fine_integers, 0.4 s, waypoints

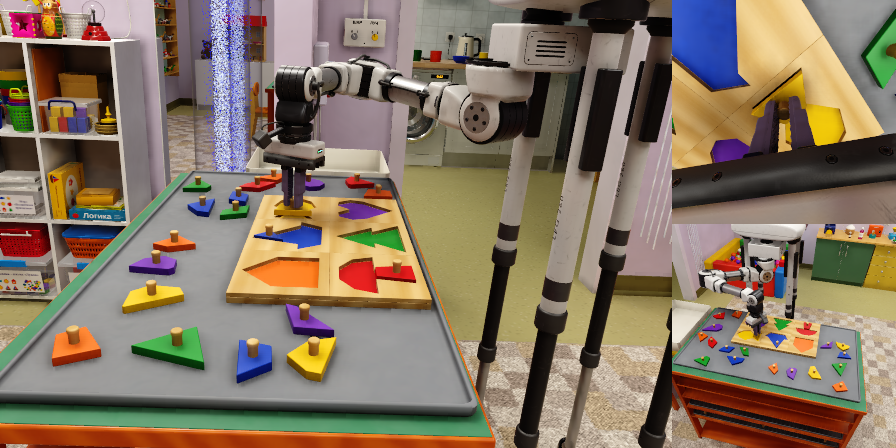R 633 75 56, 0 0 -100, 89 -46 0, 13. Base. Camera 566 1123 388, -2 -94 -34, -100 0 4
63310,7535,5650,26801,16343,-2,1287,0,0,0

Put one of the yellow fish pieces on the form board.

63328,7543,4822,26807,16341,-6,0,3,0,0
